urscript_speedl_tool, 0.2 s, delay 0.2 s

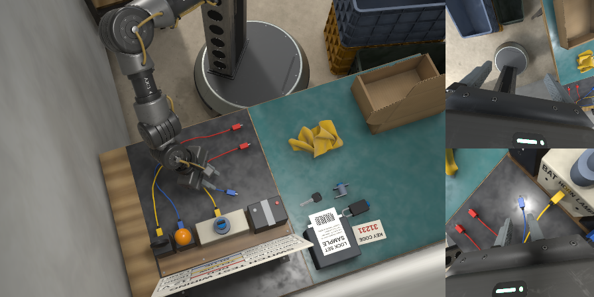R -82 1222 334, 48 87 -12, -25 1 -97, 32. L 404 929 906, 0 100 0, -34 0 -94, 110. Base. Camera 1301, -4 94 33, 100 4 0

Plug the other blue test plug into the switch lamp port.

speedl(in_tool([0.030, 0.014, 0.112, -0.02, -0.07, -0.03]), a=5) # right
rq_move(181) # right
speedl(in_tool([0.000, 0.000, 0.000, 0.00, 0.00, 0.00]), a=5) # left
rq_move(0) # left
set_base([0.000, 0.000, 0.00])
